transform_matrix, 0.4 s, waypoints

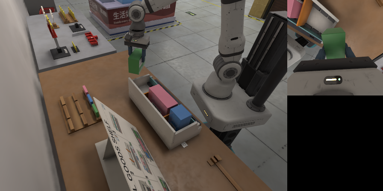R 498 -120 204, 0 0 -100, 87 -49 0, 55. Base. Camera 630 627 665, -16 -71 -69, -98 20 2
matrix: 0.493 0.870 0.004 0.498 0.870 -0.493 -0.002 -0.120 0.000 0.005 -1.000 0.204; gripper: 0.055
base: 0.000 0.000 0.000

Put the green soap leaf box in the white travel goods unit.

matrix: -0.069 0.998 -0.001 0.478 0.998 0.069 -0.001 -0.051 -0.001 -0.001 -1.000 0.220; gripper: 0.053
